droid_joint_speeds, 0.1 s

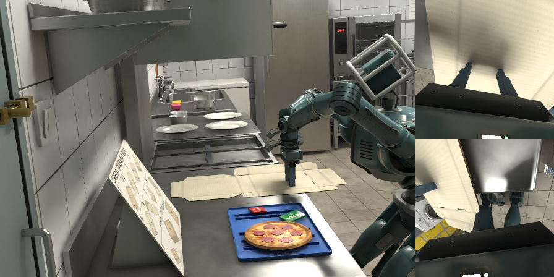R joints 126 65 -119 128 -58 61 53, 343 -156 21, -1 49 -87, 0 -87 -49, 0. L joints 132 16 -125 104 -53 65 67, 408 50 15, 1 0 -100, 1 -100 0, 56. Torso joints 249. Base. Camera 767 1796 575, -4 -98 -21, -100 5 -7

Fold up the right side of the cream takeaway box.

[-0.01, -0.40, 0.15, -0.03, 0.06, -0.18, 0.33, 1.00, -0.01, -0.02, 0.00, -0.03, 0.01, 0.01, -0.01, 0.49, 0.000, 0.000, 0.000, 0.00]
